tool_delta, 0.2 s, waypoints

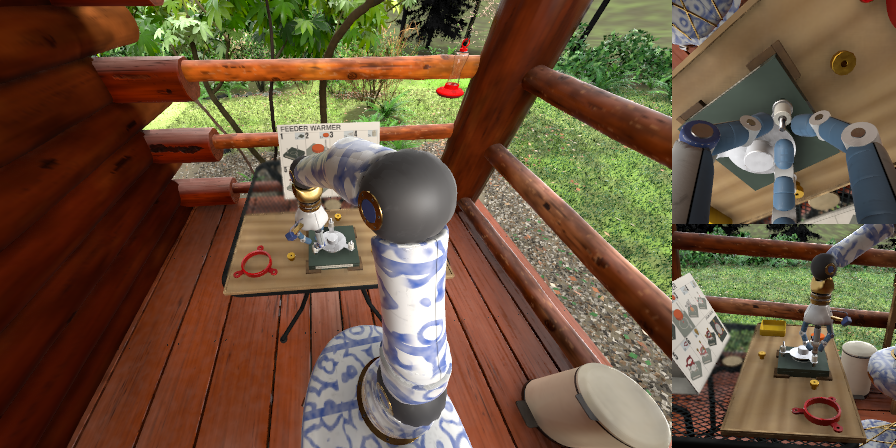R -68 543 441, 1 100 1, -50 -1 86, 18, tips 0 -19 145, 14 8 144, -14 8 144. Camera 1378, 0 73 69, 100 0 0

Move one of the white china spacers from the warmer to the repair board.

R501498513500500500508t500496502i506504503m494504503
